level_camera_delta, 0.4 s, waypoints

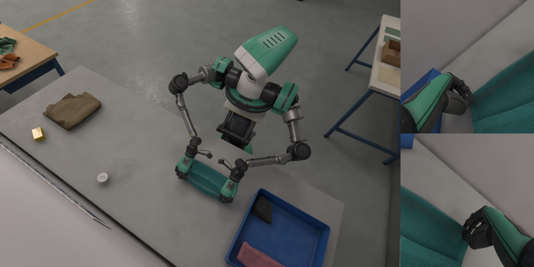R -33 1117 471, -8 99 -13, -50 -15 -85, 1, tips 16 43 122, 21 61 126, 4 58 125, -12 54 121, -28 56 109. L 176 1116 352, -8 99 -14, 49 15 86, 0, tips 16 -44 122, 21 -60 126, 4 -57 125, -12 -53 122, -27 -55 109. Base. Camera 1161, 4 82 57, 100 -5 0

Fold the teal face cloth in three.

R512481520485500509499t500508497i499491497m500497499r500500500l500500500 L510480519485500508500t501491497i499510496m500503499r500501500l500501500 B500500500
